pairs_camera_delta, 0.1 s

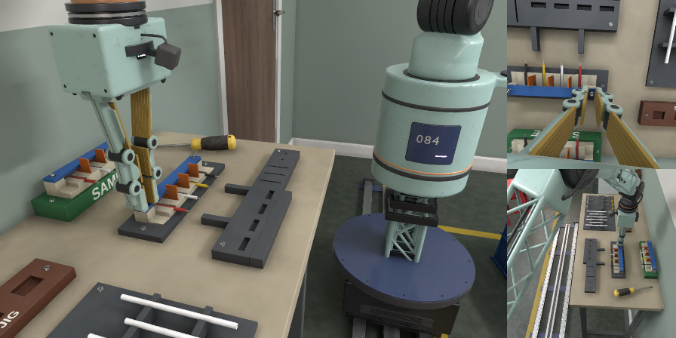R -170 35 546, 2 89 46, -39 43 -82, 14. Base. Camera 336, -2 -89 -46

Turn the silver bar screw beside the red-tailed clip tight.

position x=+0 y=+0 z=+0 rotation rx=-0.4 ry=-18.2 rz=-9.4
